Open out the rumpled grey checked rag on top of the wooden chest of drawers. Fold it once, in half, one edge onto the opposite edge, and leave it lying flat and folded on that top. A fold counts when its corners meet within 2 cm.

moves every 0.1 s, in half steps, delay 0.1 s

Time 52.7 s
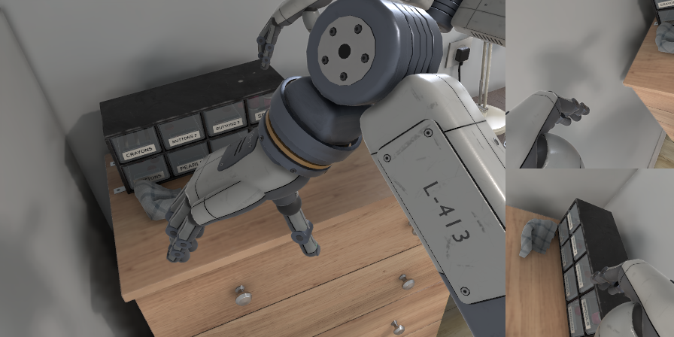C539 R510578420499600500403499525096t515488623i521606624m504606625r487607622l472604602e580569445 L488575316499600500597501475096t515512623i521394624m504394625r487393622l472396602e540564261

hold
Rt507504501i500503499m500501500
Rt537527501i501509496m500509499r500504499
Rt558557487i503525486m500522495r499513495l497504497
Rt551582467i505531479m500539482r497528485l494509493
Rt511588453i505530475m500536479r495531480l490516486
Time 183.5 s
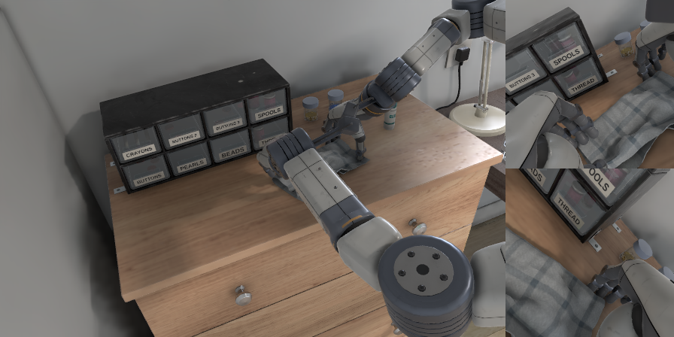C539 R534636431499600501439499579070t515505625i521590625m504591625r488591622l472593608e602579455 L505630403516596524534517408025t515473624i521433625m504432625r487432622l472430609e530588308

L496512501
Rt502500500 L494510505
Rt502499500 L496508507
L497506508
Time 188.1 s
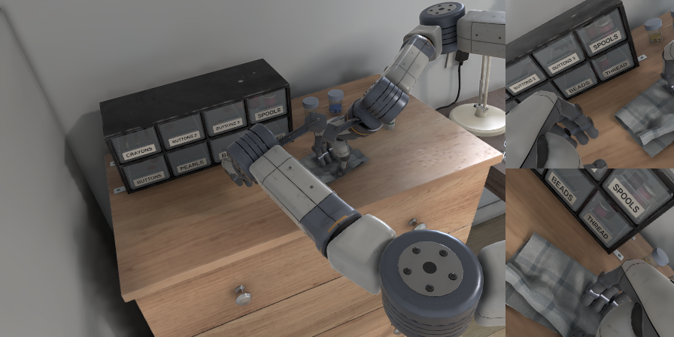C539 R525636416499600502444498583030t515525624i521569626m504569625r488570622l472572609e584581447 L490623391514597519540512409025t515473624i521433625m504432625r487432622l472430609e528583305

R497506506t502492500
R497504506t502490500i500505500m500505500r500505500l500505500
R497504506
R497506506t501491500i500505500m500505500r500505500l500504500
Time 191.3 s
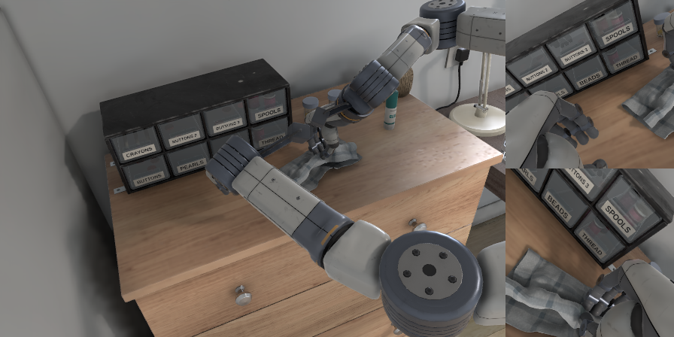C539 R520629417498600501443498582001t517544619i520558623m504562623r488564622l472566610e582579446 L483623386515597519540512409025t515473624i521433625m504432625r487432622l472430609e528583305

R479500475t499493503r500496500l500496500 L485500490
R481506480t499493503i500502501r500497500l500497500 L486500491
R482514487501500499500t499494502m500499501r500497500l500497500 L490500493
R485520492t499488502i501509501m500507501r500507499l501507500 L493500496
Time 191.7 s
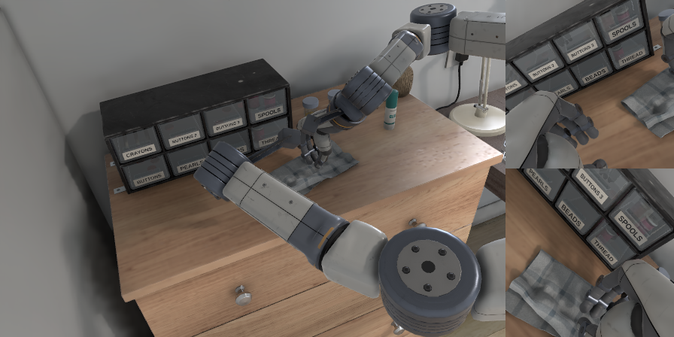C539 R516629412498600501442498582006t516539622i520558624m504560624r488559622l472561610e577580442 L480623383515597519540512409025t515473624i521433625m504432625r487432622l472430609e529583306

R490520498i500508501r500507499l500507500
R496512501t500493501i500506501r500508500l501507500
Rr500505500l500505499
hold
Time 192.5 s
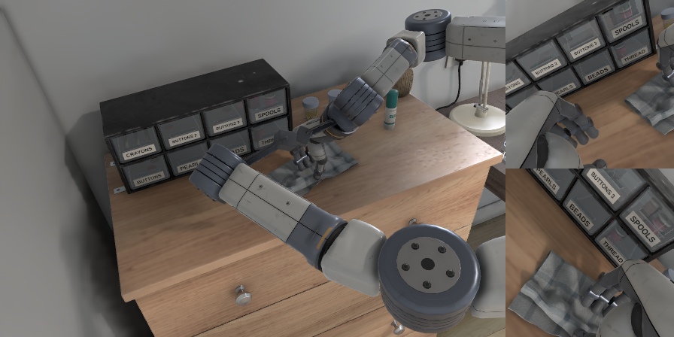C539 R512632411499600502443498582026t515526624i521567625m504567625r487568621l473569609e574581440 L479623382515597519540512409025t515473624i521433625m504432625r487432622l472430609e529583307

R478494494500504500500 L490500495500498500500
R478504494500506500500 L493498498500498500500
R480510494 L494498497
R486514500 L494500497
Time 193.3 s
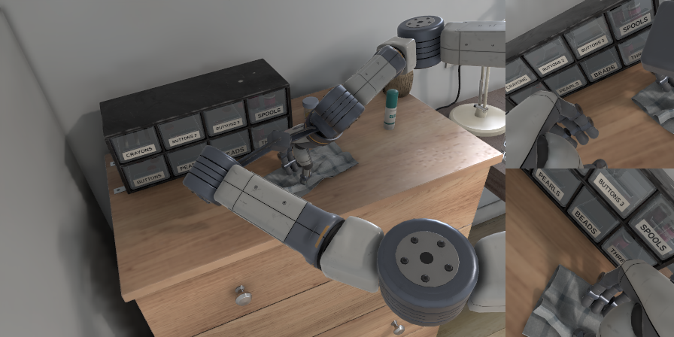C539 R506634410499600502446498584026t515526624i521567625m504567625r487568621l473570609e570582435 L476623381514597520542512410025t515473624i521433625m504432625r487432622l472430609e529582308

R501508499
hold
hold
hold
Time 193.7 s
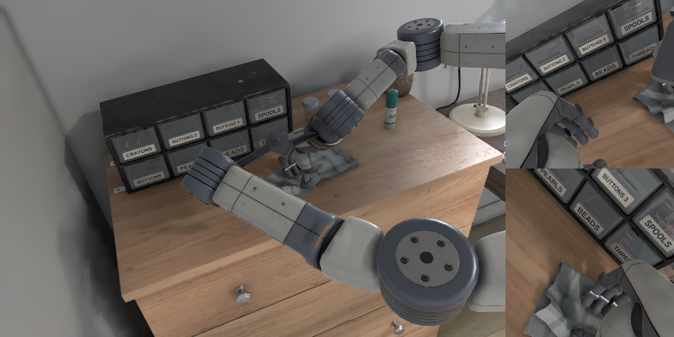C539 R506636409499600502446498584026t515527624i521567625m504567625r487568621l473570609e570583435 L476623381514597520542512410025t515473624i521433625m504432625r487432622l472430609e529582308

hold
R500504500
R500508500
R500510500
Rt500496501i500503500m500503500r500503500l500503500
R498508504t500495501
R497508506t501492501i500505500m500505500r500505500l500505500
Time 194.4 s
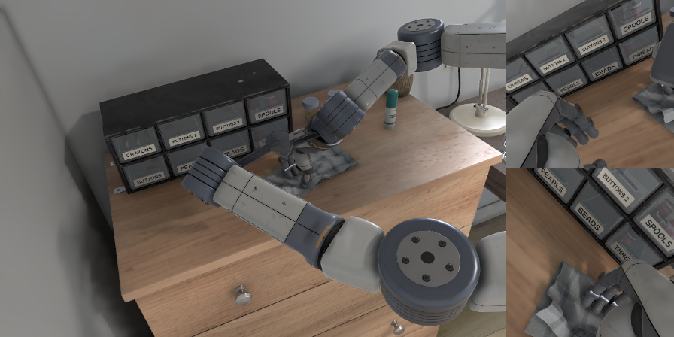C539 R506636409498600501446498584027t514527624i521568625m504569625r487569622l473571609e570584435 L476623381514597520542512410025t515473624i521433625m504432625r487432622l472430609e529582308

R497508506t501492500r500503500
R498508504t501490500i500505500m500505500r500505500l500505500
R498506504t501490500r500503500
R497506506t501488500i500505500m500505500r500505500l500505500
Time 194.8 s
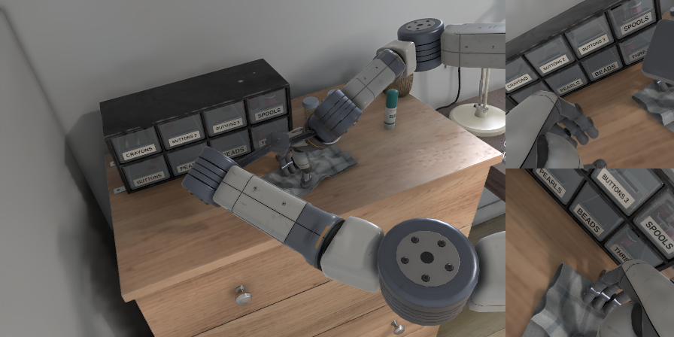C539 R505636411498600501446498584038t514520624i521573625m504574625r487574622l473576609e570583435 L476623381514597520542512410025t515473624i521433625m504432625r487432622l472430609e529582308

R497506506t501490500
R500506506t502489500i500505500m500505500r500505500l500505500
R500506506l500503500
R498506504t501490500i500505500m500505500r500505500l500505500
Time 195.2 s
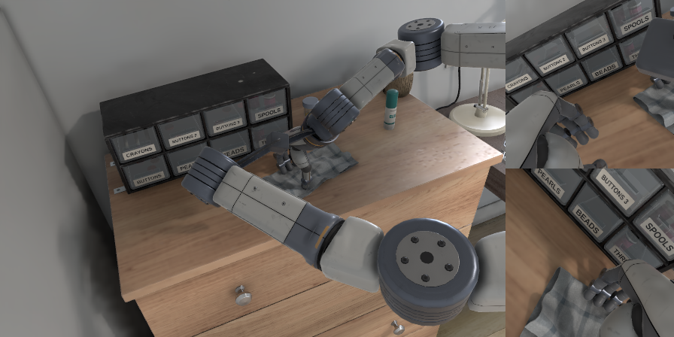C539 R505636412499600501446498584053t516511624i521578625m504579625r487579622l472582609e570583435 L476623381514597520542512410025t515473624i521433625m504432625r487432622l472430609e529582308

R497506506i500504500l500503500
R497506506t500491500i500508500m500505500r500505500l500504500
R497506506i500509500m500506500l500503500
R497506506i500510500m500507500
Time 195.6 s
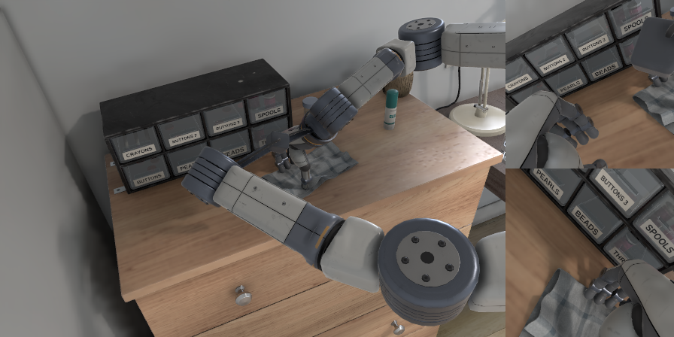C539 R504636413499600501446498584059t515507624i521580625m504581625r487584622l472586609e570583436 L476623381514597520542512410025t515473624i521433625m504432625r487432622l472430609e529582308

Ri501509500m500506501
Ri500502500m500503501r500499500l500499500
Rt500508501i500495500m500497500r500495500l500494500
Rt500518500i500489500m500493499
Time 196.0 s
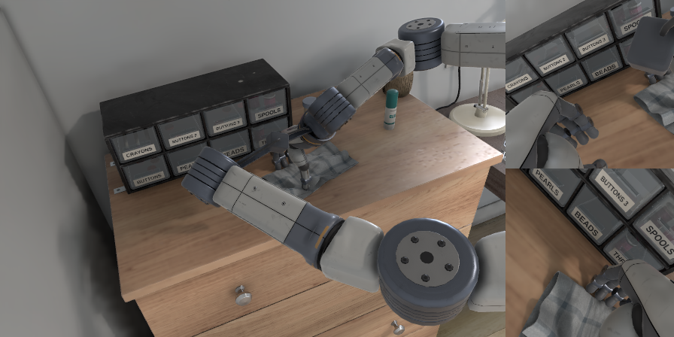C539 R504636413499600501446498584071t515502624i521589625m504588626r487585622l472587609e570583436 L476623381514597520542512410025t515473624i521433625m504432625r487432622l472430609e529582308

Rt501528498i500486499m500491499
Ri500489499r500497500l500499500
Rt501514498i500492499m500493500r500493500l500494500
Rt500505499i500493500m500492500r500490500l500490500
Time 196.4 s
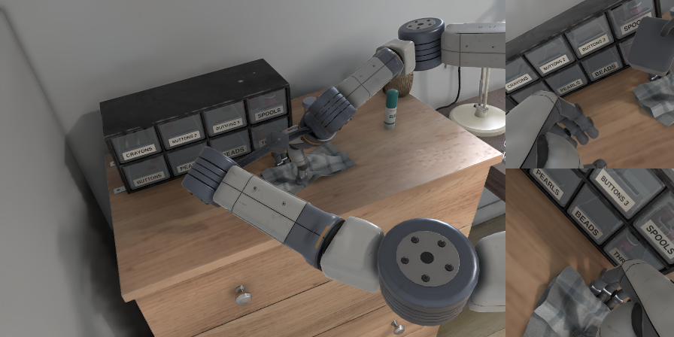C539 R504637413499600501446498584035t516527623i521574624m504579625r487580622l472582609e570583436 L476623381514597520542512410025t515473624i521433625m504432625r487432622l472430609e529582308

Rt500499501i500496500r500491500l500490500
Ri500497500m500495500r500493500l500493500
Rm500497500r500494500l500495500
Rt500497501
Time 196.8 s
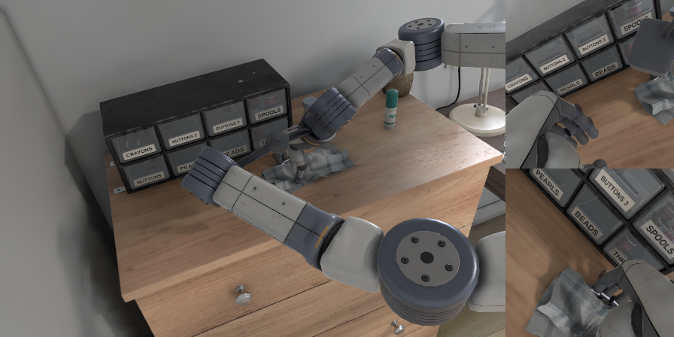C539 R504637413498600501446498584027t516528623i521569624m504571625r487569622l472571609e570583436 L476623381514597520542512410025t515473624i521433625m504432625r487432622l472430609e529582308

Ri500499501m500498501r500496500l500497500
Rt499496501
R501506501i500500501r500499500
R500506503t499490501i500506500m500506500r500507501l500506502
R500506506i500507500r500510500l500510500
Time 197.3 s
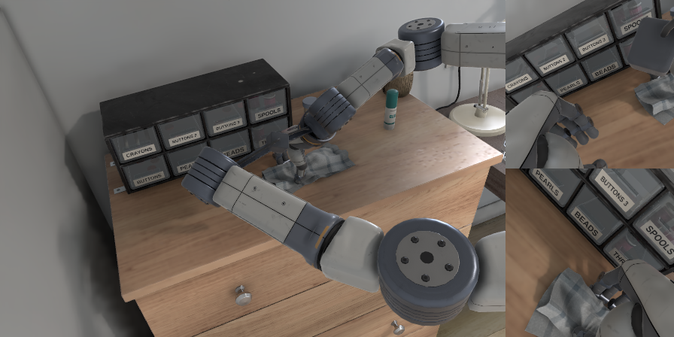C539 R503637413498600501446498584026t516528623i521568625m504569626r487565622l472567609e570583436 L476623381514597520542512410025t515473624i521433625m504432625r487432622l472430609e529582308

R498506507t500477501i500520500m500516500r500518500l498523499
R498506507t500490501i500506500m500506500r500509499l501509499
R500506503t500478500i500514500m500514500r500514500l502511499
Rt500480499i500509499m500511499r500513500l502506498
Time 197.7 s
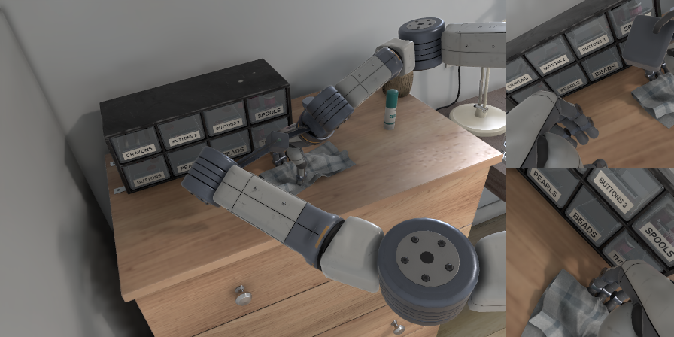C539 R503636414498600501446498584054t515514624i521583626m504582626r487580622l471586610e571583436 L476623381514597520542512410025t515473624i521433625m504432625r487432622l472430609e529582308

R501506499t500479499i500509500r500511500
Rt500487499m500504500l500504498
Rt500494499i500501500
R500500500t500499499
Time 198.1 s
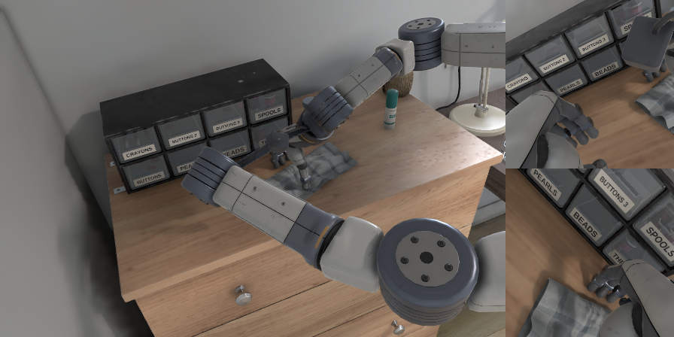C539 R503637414499600501446498584084t515494624i521592626m504592625r487592622l473589609e571583436 L476623381514597520542512410025t515473624i521433625m504432625r487432622l472430609e529582308

R500492500t500502500
R500484500t500504501
R500474500t500506501
R500470500t500507501
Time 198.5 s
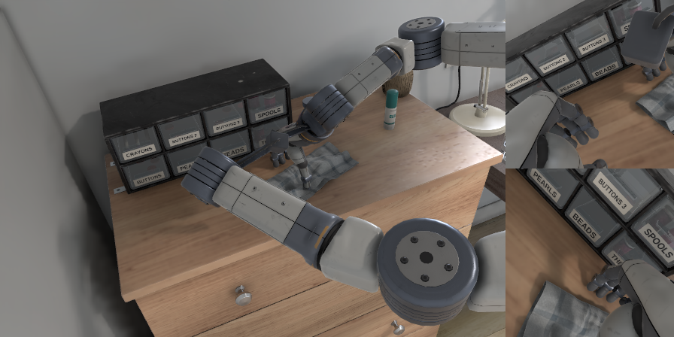C539 R503635414499600502446498584084t515494623i521592625m504592626r487593622l473590609e571583436 L476623381514597520542512410025t515473624i521433625m504432625r487432622l472430609e529582308

R500474500
R500482500
R500490500
Rt500501500
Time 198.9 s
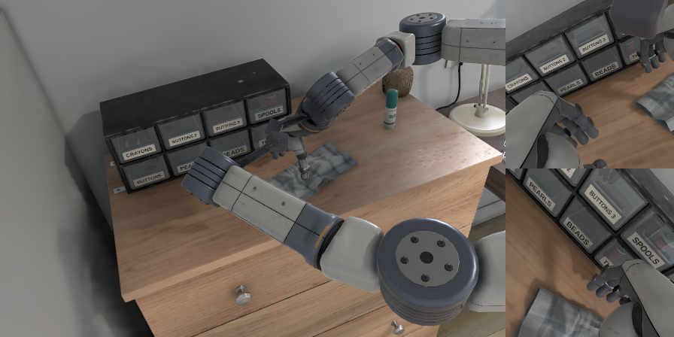C539 R503630414499600502446498584077t515500624i521592625m504592626r487593622l473590609e570581436 L476623381514597520542512410025t515473624i521433625m504432625r487432622l472430609e529582308

R500500500
hold
R500500497t500505500i500495500m500495500r500495500l499497500 L497500497501498501500
R499496490497500497500t500505500 L493498490501496501500
R498492477494502497500t500505500i500495500m500495500l499498500 L485496478501494504500
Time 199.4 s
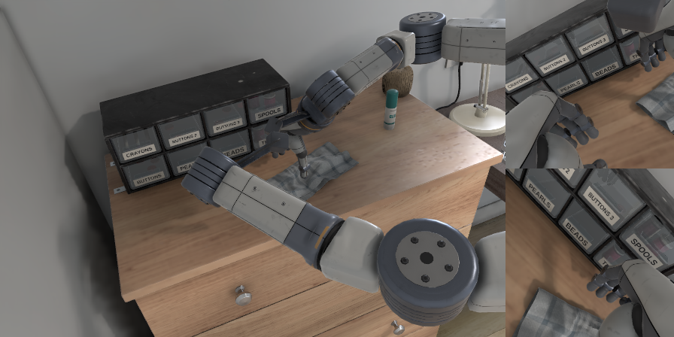C539 R503629414499600502446498584075t515502624i521591625m504591626r487592622l473589609e570580436 L475623381514597520543512410025t515473624i521433625m504432625r487432622l472430609e529582307

R495488463493502496500t500502500i500499500m500499500r500496500 L476492465503490506500
R496490449492502494500t500508500i500496500m500498499 L469490452504486507500
R497494445490502493500t500502500i500499500m500499500 L470490451504484507500
R499500446492504494500t500511500i500494500m500496500e477498470 L476492454503486509500
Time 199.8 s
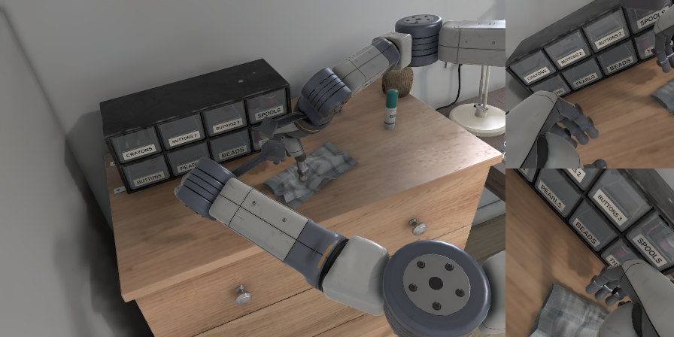C539 R503627406502600497447504585064t515508624i521587625m504587625r487586622l473584611e567580432 L470621374508597523548516414025t515473624i521433625m504432625r487432622l472430609e528583300

R500508448493504496500t500499500i500499500m500498500e478498471 L481494460501488507500
R500512453494502497500 L483494464501490507500e502496465
R501516460494502497500 L484492468501492504500
R504518469 L487492474
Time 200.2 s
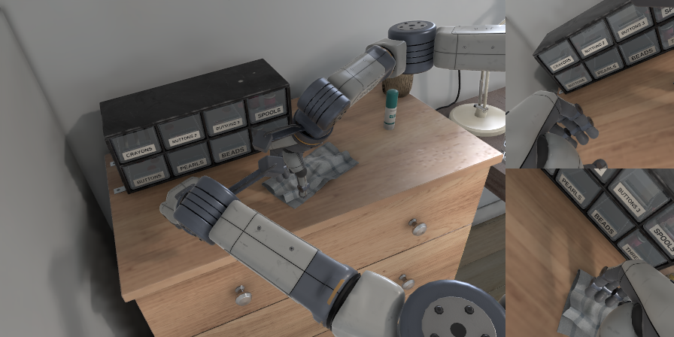C539 R503629395506599491450510586057t515512624i521583625m504584625r487585622l473584611e562580426 L465620365500597525555520419025t515473624i521433625m504432625r487432622l472430609e529583291

R506520478 L491500484500498500500
R506516486 L495500491
R506514489
R507514487
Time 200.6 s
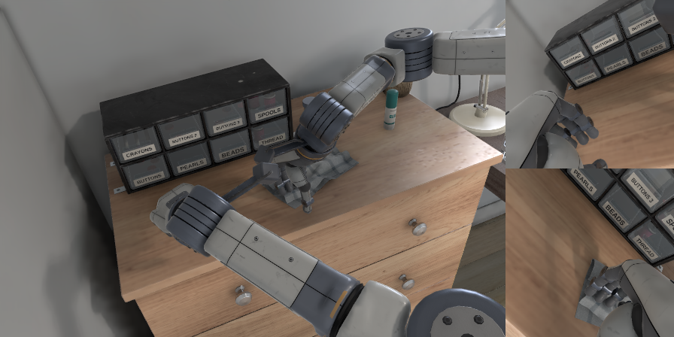C539 R504632390506599490450512586060t515510624i521584625m504584625r487585622l473584611e561582423 L463619361499597525557521421025t515473624i521433625m504432625r487432622l472430609e529582289

R507512487
R507510490
R504508493
R504504496
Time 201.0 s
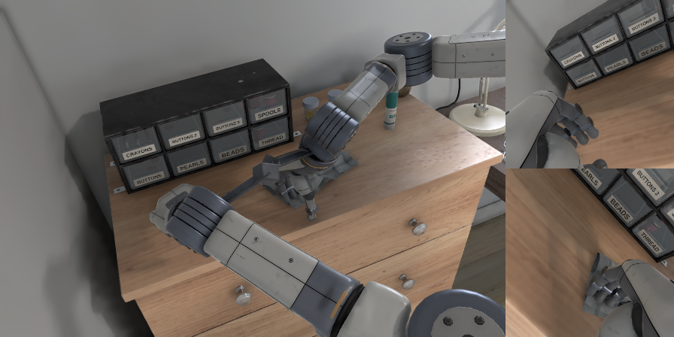C539 R505635387506599490450512586060t515510624i521584625m504584625r487585622l473584611e560584422 L463619361499597525557521421025t515473624i521433625m504432625r487432622l472430609e529582289

R503502497
hold
hold
R500496500
R500488500
